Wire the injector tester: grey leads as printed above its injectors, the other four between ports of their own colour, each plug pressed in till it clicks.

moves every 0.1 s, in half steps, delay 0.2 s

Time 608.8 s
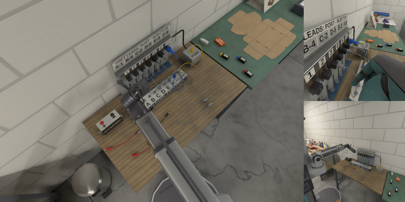C564 R481719377467585541579501561011t515526622i515569623m506536587r492531578l482532570e492680316

R609544482493542504500
R612546484493544504500
R610548486494544503500
R609550487494544500500
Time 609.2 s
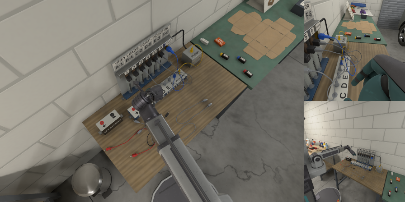C564 R502727373475586545592507537011t515526622i515569623m506536587r492531578l482532570e502684315

R607550489496544499500
R607552492496546499500
R607554494499546499500
R606554496499546499500
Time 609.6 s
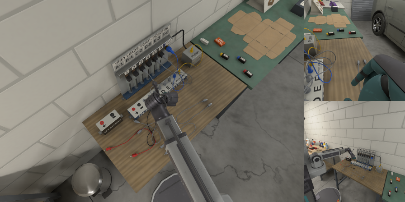C564 R522736370487587548599509511011t515526622i515569623m506536587r492531578l482532570e514692318

R606556499499546496500
R605558503499548496500
R602560506499548493500
R600562507500548492500
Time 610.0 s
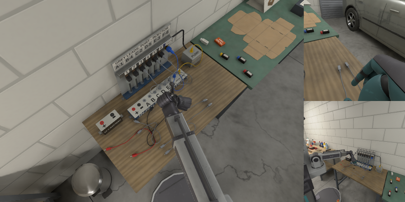C564 R548749368505587549596509474011t515526622i515569623m506536587r492531578l482532570e526701324

R599566511500548492500
R596570514501546490500
R586570516501542490500
R575566516501538490500
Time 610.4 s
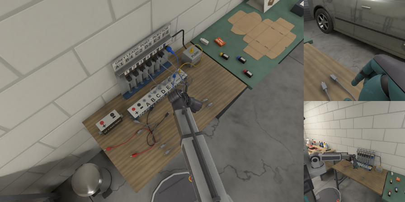C564 R570762369525586544582505443011t515526622i515569623m506536587r492531578l482532570e538713336

R558560516500528492500
R542556514500518494500
R524544510500508497500
R513532504
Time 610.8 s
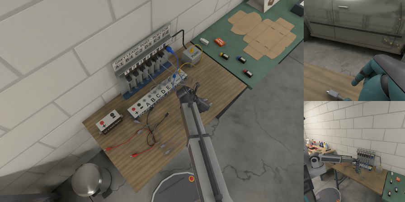C564 R586774371541583537566501425011t515526622i515569623m506536587r492531578l482532570e548728349

R504516501
hold
hold
R499500501
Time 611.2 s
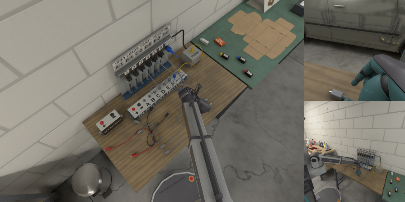C564 R591783373544583535561500421011t515526622i515569623m506536587r492531578l482532570e551735352

hold
hold
hold
R497500500
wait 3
R510502510t500501500
R520508520500502497500t500503500i500499500
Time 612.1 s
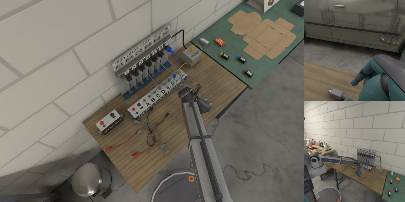C564 R591783373544583535562500421011t515526622i515569623m506536587r492531578l482532570e551735352

R524516524t502518495i502484497m500499497r500499497l501500498
R523524523t500500501i500501500m500500499r499500500l501501501
R516528516t500502500i499500500
R508526508501500499500t501511496i502489497m500499498r500500498l501500499
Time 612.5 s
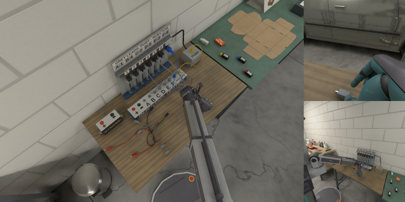C564 R594785377546582534561499421000t516535620i516561622m506536586r492531577l482532569e553737356

R504520504t499495501i499505501m500500501r501500500l500500501
R501514501t500497501i500505501
Rt499489503i498508501r500500501
R499504501i499502500
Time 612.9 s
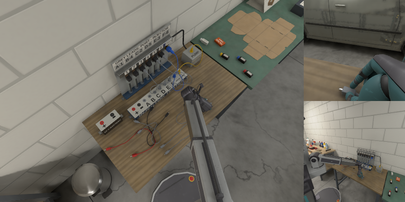C564 R596790378546582535561500421000t516535620i516564622m506536585r492531577l482532569e555741358

Rt499495501
Ri500499500
Rt499502500
Rt499505500i501497500
Ri501496499
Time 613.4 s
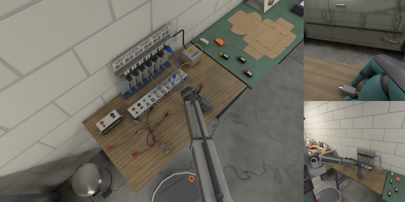C564 R596791378546582535561500421008t516529622i515568623m506536587r492531578l482532570e555742358

Rt499505500i501496500
Rt499504500i500498500
Rt499504500i500501500
Rt499504500i500499500
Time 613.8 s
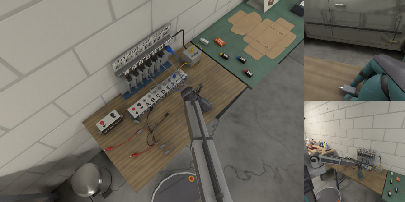C564 R596791378546582535561500421002t516533622i516564622m506536587r492531578l482532570e555742358

Rt498504500i500496499
Rt498505499i500495499
Rt499502499i500499500
Rt500510496i501493499m500499498r500500498l501500499
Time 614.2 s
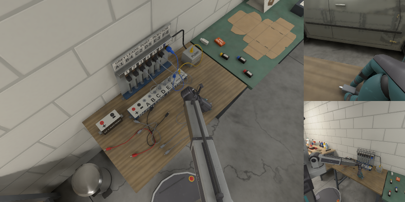C564 R596791378546582535561500421000t517536623i516563622m506536587r492531578l482532570e555742358

Rt501517493i503484496m500498496r500499496l502499496
Rt501517492i503482495m500498496
R501496501t500511496i501490498m500498496r500499496l502499496
R501492501t499509496i500493498m500498496r500499496l502499496
